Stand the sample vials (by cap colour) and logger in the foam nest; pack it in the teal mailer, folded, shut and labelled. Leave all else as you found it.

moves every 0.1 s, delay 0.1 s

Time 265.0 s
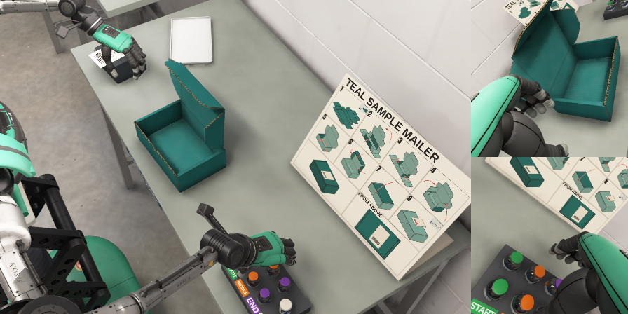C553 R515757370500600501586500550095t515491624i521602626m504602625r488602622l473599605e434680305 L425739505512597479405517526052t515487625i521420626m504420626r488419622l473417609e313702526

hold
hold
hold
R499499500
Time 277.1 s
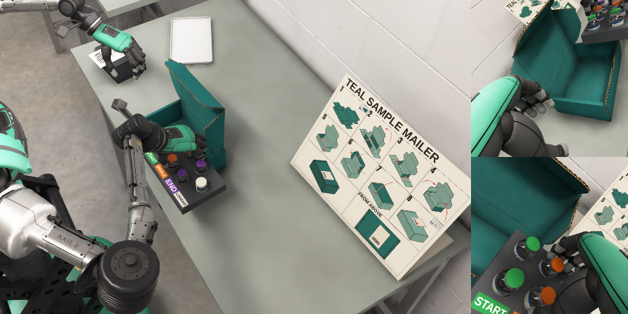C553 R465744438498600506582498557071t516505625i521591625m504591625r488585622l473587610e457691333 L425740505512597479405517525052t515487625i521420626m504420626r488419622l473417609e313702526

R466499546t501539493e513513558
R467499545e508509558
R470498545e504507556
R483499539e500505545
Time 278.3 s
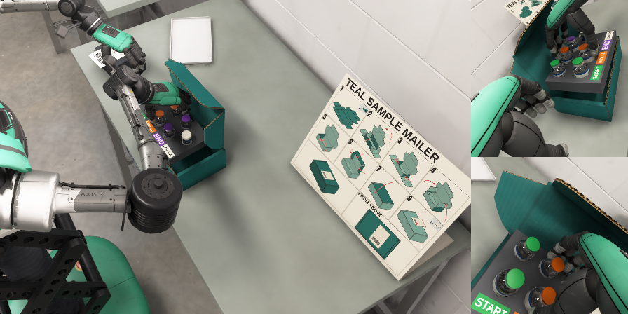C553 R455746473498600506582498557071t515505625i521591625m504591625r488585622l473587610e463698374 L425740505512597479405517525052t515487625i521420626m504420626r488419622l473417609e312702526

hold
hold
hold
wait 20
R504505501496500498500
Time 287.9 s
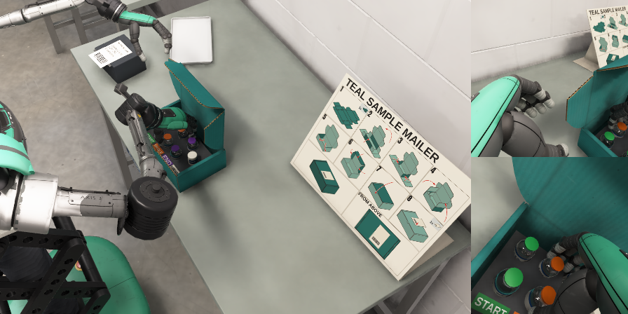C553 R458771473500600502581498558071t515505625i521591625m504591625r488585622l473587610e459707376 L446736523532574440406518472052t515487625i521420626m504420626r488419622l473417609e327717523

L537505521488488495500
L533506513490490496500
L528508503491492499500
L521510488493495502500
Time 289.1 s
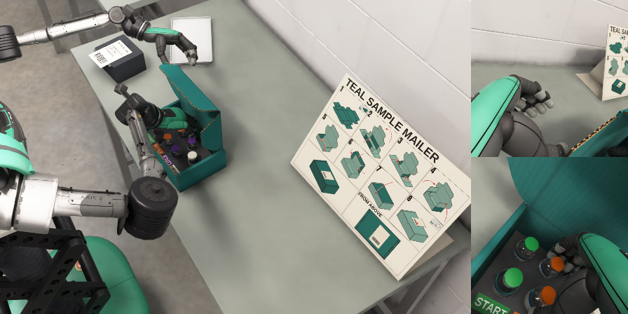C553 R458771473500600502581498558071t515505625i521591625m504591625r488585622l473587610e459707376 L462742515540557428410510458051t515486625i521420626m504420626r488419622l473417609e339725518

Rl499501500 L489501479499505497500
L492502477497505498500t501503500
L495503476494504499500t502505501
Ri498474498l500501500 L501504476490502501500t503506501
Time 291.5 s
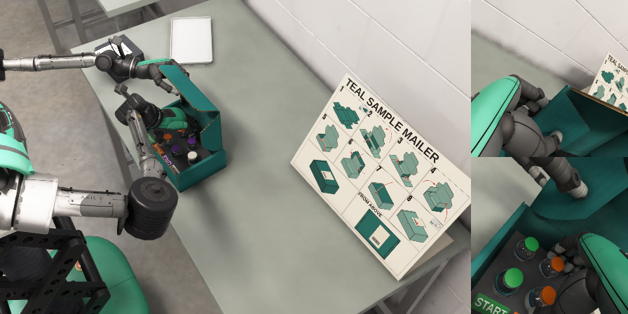C553 R458771473500600502581498558071t515505624i521591625m504591625r488585622l473587610e459707376 L464743494565526428426500433015t515470623i521440625m504439625r488438621l472438609e330734508

Lt501491498i499506499m501505499r500501500
Lr500501500l501501500
Lt500496499i500503500
L500500500500501500500t500499500i500501500m500502500
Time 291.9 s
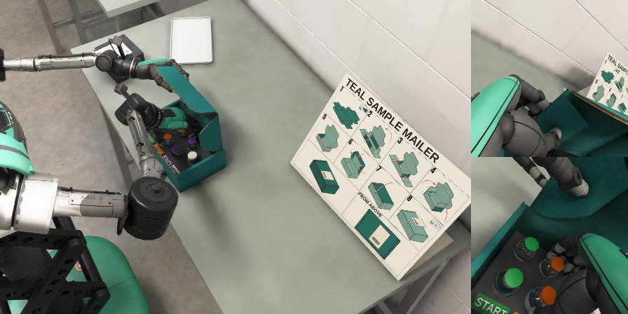C553 R458771473500600502581498558071t515505624i521591625m504591625r488585622l473587610e459707376 L464743494565526428426500433007t515466622i520445624m505443624r488439621l472439609e330734508

Rt503539493 L496501502501506501500t501500500i500501500m500501500
L492501507503511503500t500501500i500499500m500499500r500499500l499500500
L492500511504514504500i500499500m500499500r500498500l499499500
L493499512506515504500t500501499i500498499m500499499r500497500l500498500e508491510
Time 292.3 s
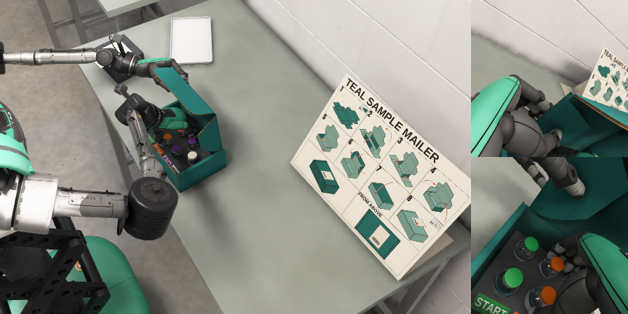C553 R458771473500600502581498558071t515505624i521591625m504591625r488585622l473587610e459707376 L463743494558528424420500440011t515468623i521443625m505441625r488439621l473439609e330730513

L495497513508515504500t500501500i500499499m500499499r500497500l500497500
L496497515509513504500t500504500i500495499m500495499r500494500l500493500
L497496518510511503500t500512501i500485500m500489499r500489500l499487500
L498495521510509502500t501518501i500479500m500482500r500488500l499484500
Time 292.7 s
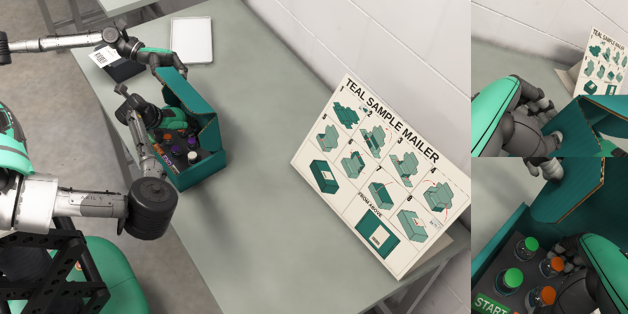C553 R457771473500600502581498558071t515505624i521591625m504591625r488585622l473587610e459707376 L459743499539539417409501458017t514471623i521439624m504438625r488435621l472435609e334726516

L499496515507505502500t501514501i500485501r500488500l500487500
Lt500506501m500492501r500493500
L501500501501500500500
Lt500499500
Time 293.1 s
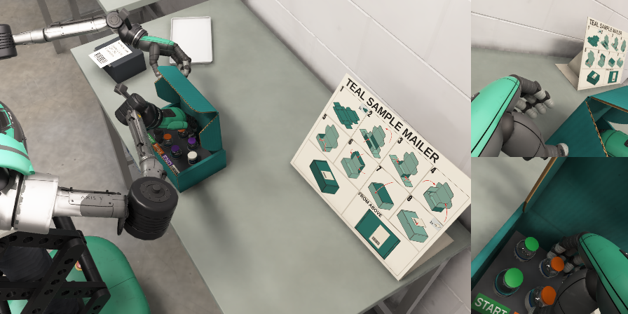C553 R457771473500600502581498558071t515505624i521591625m504591625r488585622l473587610e459707376 L458742505531548418406503466052t515487624i521419625m504421625r487420621l472417610e337723519

hold
L500500500
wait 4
Rt501524498i499484500m501492499
R500503500t500504500i500497500m500499500
R499502500t500499500i500501500m500501500r500501500
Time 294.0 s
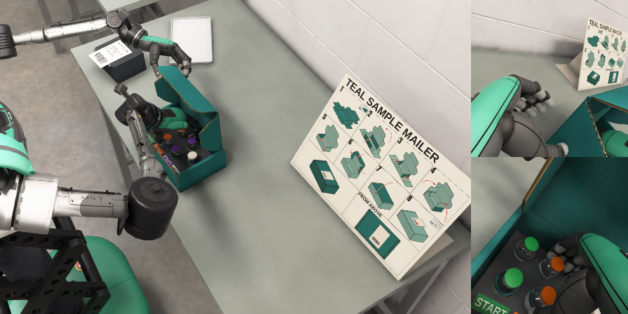C553 R458771473500600502581498558072t515504624i521591625m504591625r488585622l473587610e459707376 L458742505531549418406503466052t515486624i521419625m504420625r487419621l472417610e337724519

R499501499t500499500i500501500m500502500r500502500l500502499
R499500499t500499500i500502500m500502500r500503500l500503499
R499498499t500499500i499502500m500502500r500503500
Rt500498500i499503500m501503500r500503500l499505498
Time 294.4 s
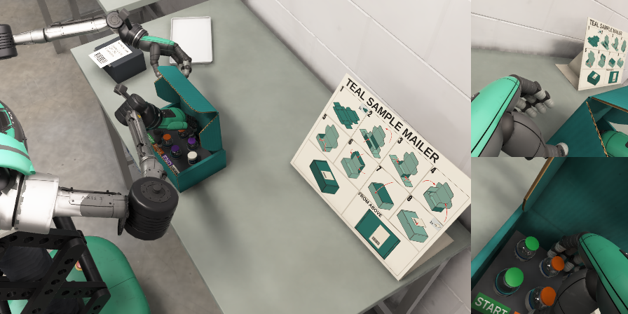C553 R457771473501600502581498558077t515502624i521595625m503594625r488588622l474588610e459708376 L459742505531549418406503466052t515486624i521419625m504420625r487419621l472417610e337724519

R500496500
R500490500499500500500 L500500500
R498483499i500498500r500501500
R494476496499501500500i500496500m500499500r500501500l499503499
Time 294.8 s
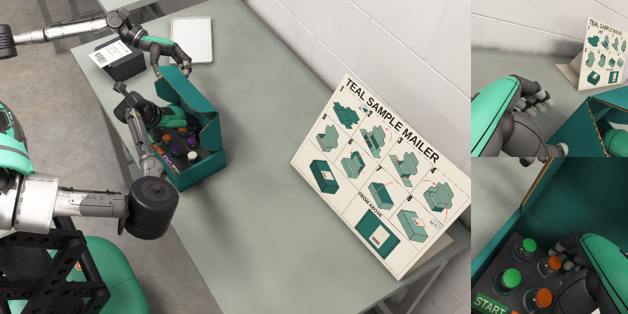C553 R457768473500600502581499558082t515500624i520597625m504596625r488590622l474589609e459707376 L459742505531549418406503466052t515486624i521419625m504420625r487419621l472417610e337724519

R491473489t500499500m500498500r500504500l499505499
R487476473501499502500m500497500l499505498e507489475
R486482457504498504500t500500501e506489454
R492488448507497506500t500501500i501500500l499502499e501490435
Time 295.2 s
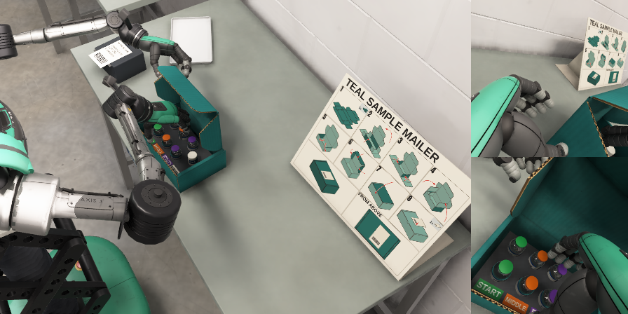C553 R453758465499600503581499558080t515499624i520593625m504594625r488594622l473593608e461703371 L459742505531548418406503466052t515486624i521419625m504420625r487419621l472417610e337724519

R499491447510495509500e493489423
R510493450512495511500l500501500e485483419
R519492455513495512500
R525491458513495512500
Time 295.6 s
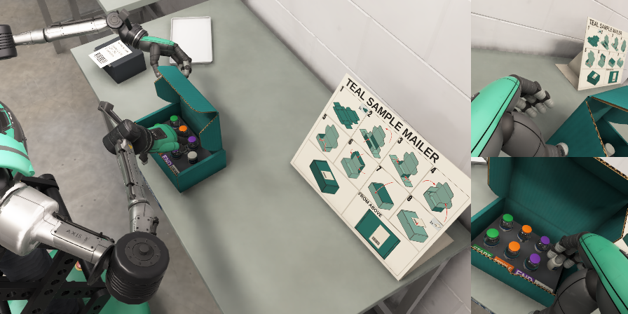C553 R453754444486597518578500563078t515500624i521593625m504593625r488594622l472595607e459698341 L459742505531549418406503466052t515486624i521419625m504420625r487419621l472417610e337724519

R527492459513496512500
R529492462514496510500
R531493466514496508500
R531494475513496504500
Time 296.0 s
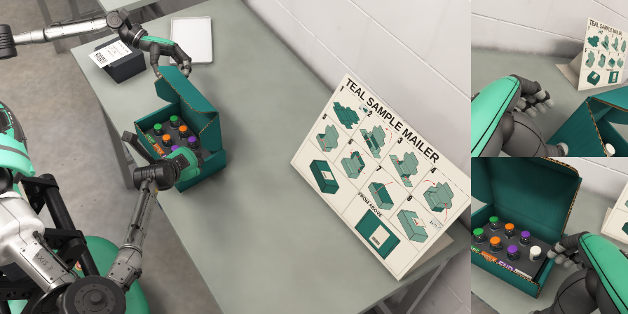C553 R464750428470589535573498568078t515500624i521593625m504593625r488594622l473595607e446688316 L458742505531549418406503466052t515486624i521419625m504420625r487419621l472417610e337724519

R531496484512497500500
R528497489511498499500
R520498492508499499500
R509499496
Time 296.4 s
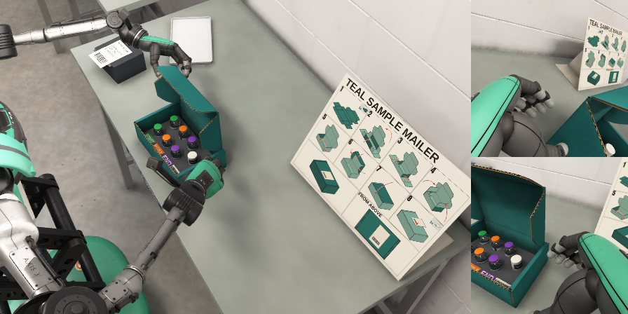C553 R476748422467582548571487569078t515500624i521593625m504593625r488594622l473595607e440685310 L459742505531549418406503466052t515486624i521419625m504420625r487419621l472417610e337724519

hold
hold
hold
hold
R499500501
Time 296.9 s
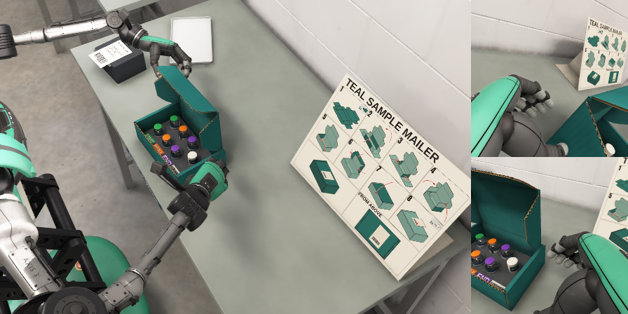C553 R477748421468581549571486570078t515500624i521593625m504593625r488594622l473595607e440685310 L459742505531549418406503466052t515486624i521419625m504420625r487419621l472417610e337724519

hold
hold
R500502503499502496500t500502500i500497500m500499500l500499500 L501496498501504498500
R499502507498505493500t500508500i500492500m500493500r500494500l500494502 L502493497502507497500
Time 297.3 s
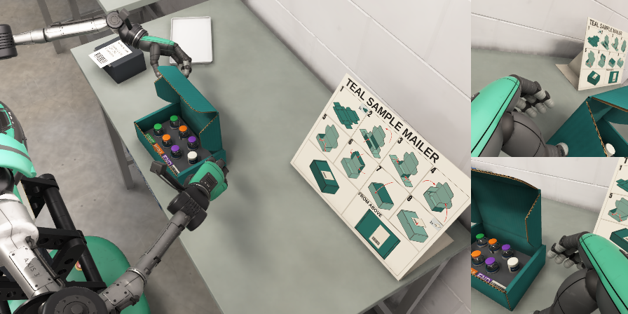C553 R477748422468581549571486569078t515500624i521593625m504593625r488594622l473595607e440685310 L459742505531549418406504466052t515486624i521419625m504420625r487419621l472417610e337724519

R499501509498506492500t500513500i500488500m500488500r500489500l500491502 L502491497503508496500
R499502510497506492500t500506500i500494500m500489500r500489500l500491501 L502491497503509496500
R499502511497506491500t500505500i500495500m500495500r500496500l500494500 L503490496503510496500
R500502511498507491500t500503500m499500500r500497500 L503489496503510495500
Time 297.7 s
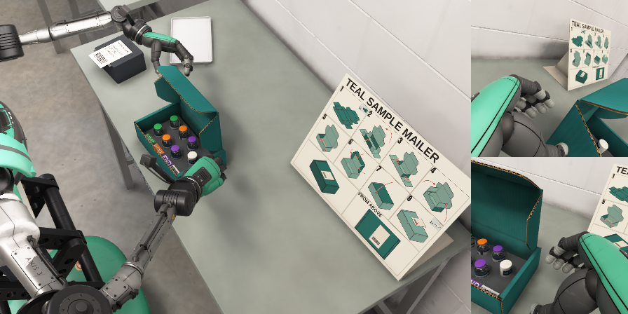C553 R477750426482586547574480564057t515510624i521583625m504581625r488583622l473584609e441685311 L459738503523550417403511479052t515486624i521419625m504420625r487419621l472417610e342724518

R501502512498508489500t501514499i500492500m500498500 L502490496504510495500
R501502514497509487500t500501500i500499500m500499500e505520510 L502491496503509496500
R500502517497510486500t500498500 L501493497502506497500
R500503517497511486500
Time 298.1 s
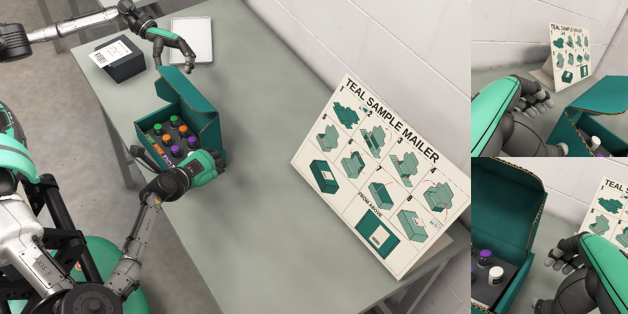C553 R478751431502589545577470556047t515517624i521578625m504580625r488581622l473583609e443691314 L460734502516553417402518493052t515486624i521419625m504420625r487419621l472417610e348723518

R499504517497509487500
R496505517497507490500
R492507517498505494500
R489508518
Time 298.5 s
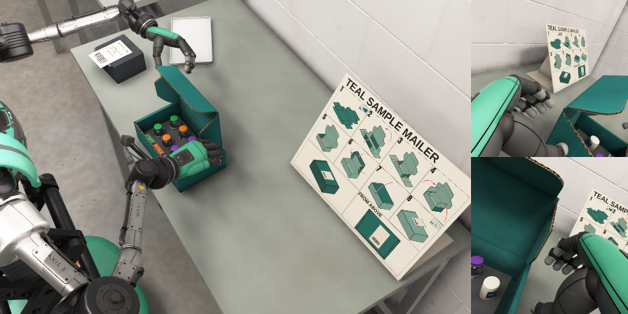C553 R478753438522589540578460549051t515514624i521580625m504580625r488581622l473583609e447702322 L460734501515553417402519494052t515486624i521419625m504420625r487419621l472417610e348723518

R491507513
R495503506
hold
R499500500
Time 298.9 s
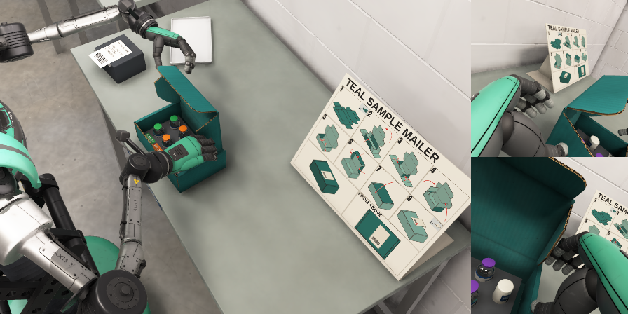C553 R475755443523589539578459548051t515514624i521580625m504580625r488581622l473583609e448707328 L460734501515553417402519494052t515486624i521419625m504420625r487419621l472417610e348723518

hold
R500501500
R500503500
R500505500
R500505500
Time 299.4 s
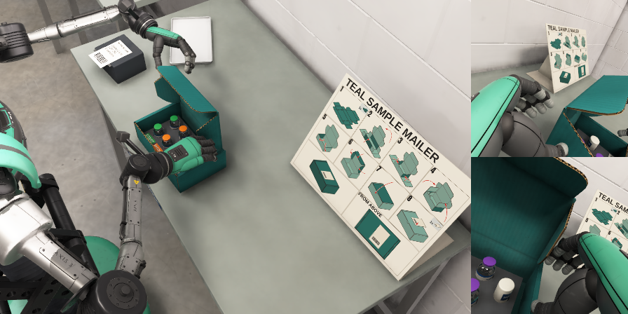C553 R475756443523589539578459548052t515514624i521580625m504580625r488581622l473583609e448708328 L460734501515553417402519494052t515486624i521419625m504420625r487419621l472417610e348723518

R500505500
R500505500
R500505500
R500500500
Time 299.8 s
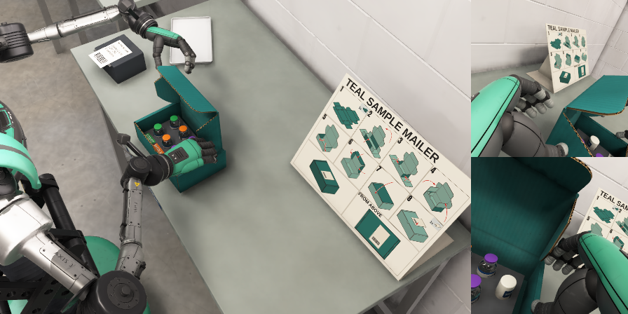C553 R475758443523589539578459548051t515514624i521580625m504580625r488581622l473583609e448709328 L460734501515553417402519494052t515486624i521419625m504420625r487419621l472417610e348723518

hold
Rt500498501
hold
hold
Rt500499500
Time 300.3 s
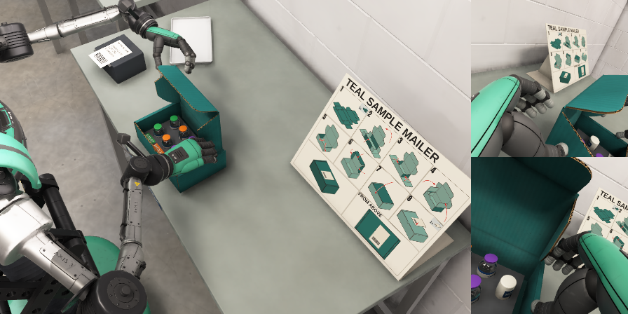C553 R475758443523589539578459548051t515514625i521580625m504580625r488581622l473583609e448709328 L460734501515553417402519494052t515486624i521419625m504420625r487419621l472417610e348723518

hold
R501502500 L502500494
R501505500t500498500 L504500486501500499500
L501501483504500496500
R502505500 L496503485506500492500
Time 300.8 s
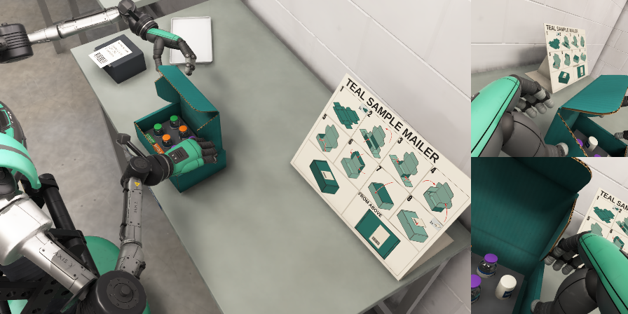C553 R475758443523589539578459548051t516514624i521580625m504580625r488581622l473583609e448709328 L460734498515553417402519494052t515486624i521419625m504420625r487419621l472417610e348724517

L490505487508500489500
Rt498497500 L487506488509501487500
L486506488510501486500
L487508488510501485500i500501500
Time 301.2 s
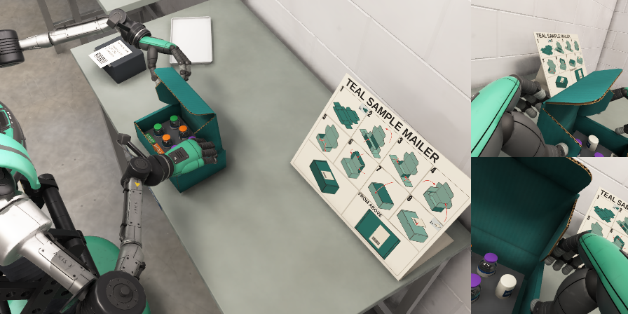C553 R475758443523589539578459548051t516514624i521580625m504580625r488581622l473583609e448709328 L457735493524559423406534497052t515486624i521419625m504420625r487419621l472417610e341727515

L488510489510501486500i500502500
R501505500501500500500t497497500 L488513490510501486500
R502505499503499502500 L489515491510501486500
R503505498506499504500i500501501 L490516492510501486500i500504500
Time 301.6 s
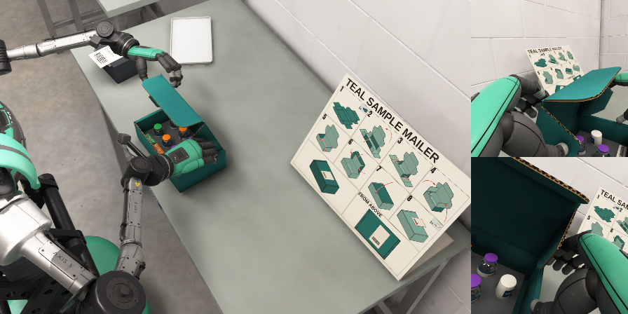C553 R475758443522589539578460548051t516514624i521580625m504580625r488581622l473583609e448708328 L452739489538564433416554504053t515486624i521417625m504420625r487419621l472417610e332732511

R503505498507500504500t497496501 L491516493510501486500
R503505498507500504500 L493518494510500486500i500505500
R503505498507499505500t497495501i500499500 L495516496509500488500i501506500
R503506498506499505500t497495500 L496513497507501491500
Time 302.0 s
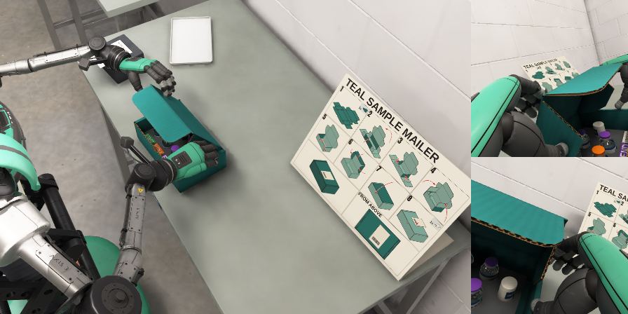C553 R475758442516587547580461545051t516515624i521581626m504580625r488581622l473583609e446707325 L448745487552563442429570513053t515487624i521417625m504420625r487419621l472417610e326738502

R503506499507500504500 L498508499504501495500i500506499
R503505499507500504500t496493500
R502505500505500503500
R502505501502500501500t496493500
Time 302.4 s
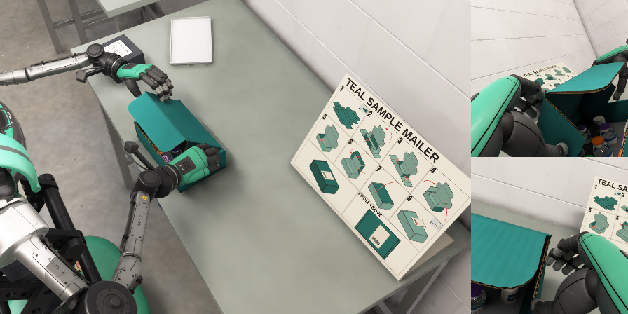C553 R475758442509583556582462542050t516515624i521580626m504580625r488581622l473583609e445706322 L447748487557562446436575518052t515487624i521420625m504420625r487419621l472417610e325740498

hold
hold
Rt496493500 L503504503505506501500i500505500
L506506505510512502500
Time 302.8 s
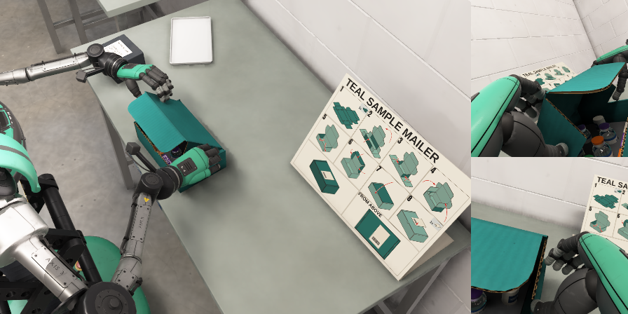C553 R476758442508582557583463542051t515514624i521580626m504580625r488581622l473583609e444706322 L447749487557562446436575518052t515487624i521420625m504420625r487419621l472417610e325740498

L507506507512513503500e522488522
L507507507512513504500
L506508507511512504500i499503500
L506509506510510504500
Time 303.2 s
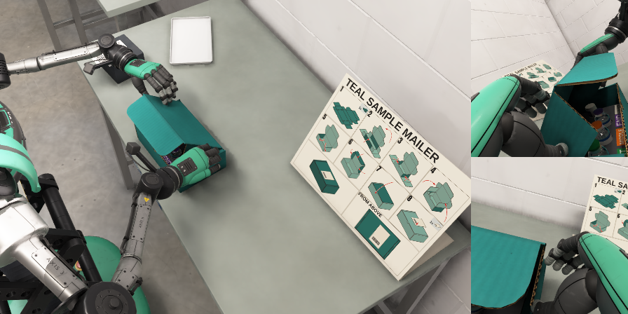C553 R476758442508582557583463542051t515514624i521580626m504580625r488581622l473583609e444706322 L449751489546572448439568541051t515487624i521421625m504420625r487419621l472417610e334736505

L506509505509508504500
R501504500500499499500t495492500 L505508504508506503500
R502497498500496499500 L503505503505504502500i501503500
R503489496500491500500
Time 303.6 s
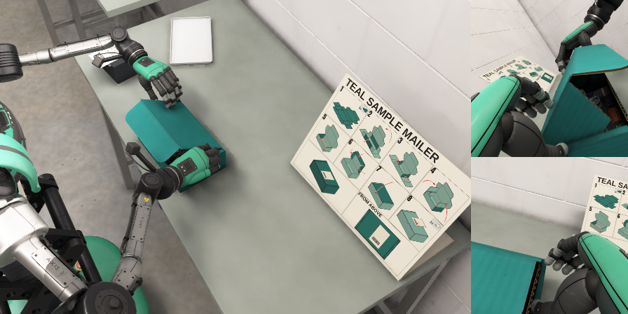C553 R476758442508582557582463542051t515514624i521580626m504580625r488581622l473583609e444706322 L451755491536580452442559556052t515487624i520420625m504420625r487419621l472417610e341733509

R504484495500486500500
R504484493500483499500t503504500
R503486493500482499500t504506500 L500501499
R502485493500482500500
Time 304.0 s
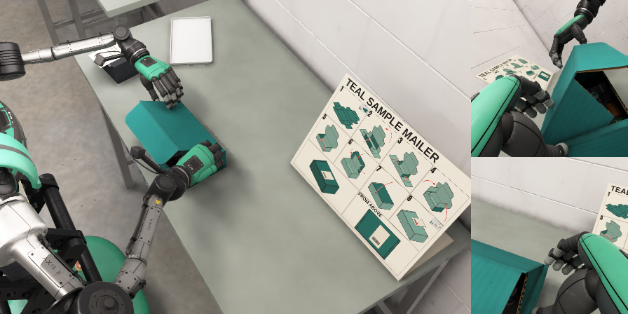C553 R477753440498582557573463557058t511507624i521580626m504580625r488581622l473583609e445698319 L451755491534582453443557558052t515487624i521420625m504420625r487419621l472417610e342733510

R495481495499484498500t502503500
R486477496497487495500
R476477499495490494500 L500500499
R468477505494494493500
